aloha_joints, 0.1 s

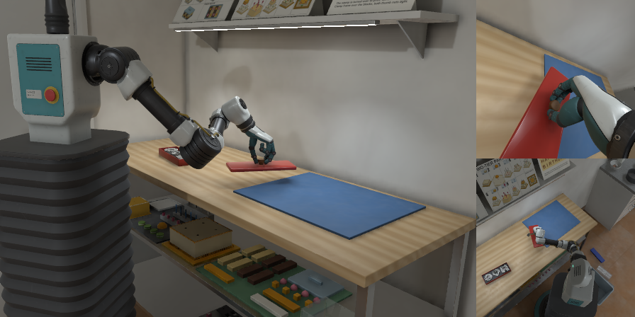R joints 3 44 104 11 -89 68, 416 -520 91, 0 0 -100, 48 -88 0, 18, tips 16 30 124, 23 62 125, 5 64 125, -10 43 56, -22 42 51. Torso joints 403. Base. Camera -1144 -858 500, 94 26 -25, 27 -96 1
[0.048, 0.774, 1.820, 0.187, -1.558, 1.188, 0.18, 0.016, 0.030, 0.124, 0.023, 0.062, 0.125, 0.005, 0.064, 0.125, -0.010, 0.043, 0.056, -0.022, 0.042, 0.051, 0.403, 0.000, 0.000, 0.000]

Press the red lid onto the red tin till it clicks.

[0.157, 0.577, 1.831, 0.111, -1.519, 0.847, 0.03, 0.017, 0.049, 0.118, 0.022, 0.053, 0.122, 0.005, 0.054, 0.121, -0.010, 0.043, 0.055, -0.021, 0.041, 0.052, 0.403, 0.000, 0.000, 0.000]
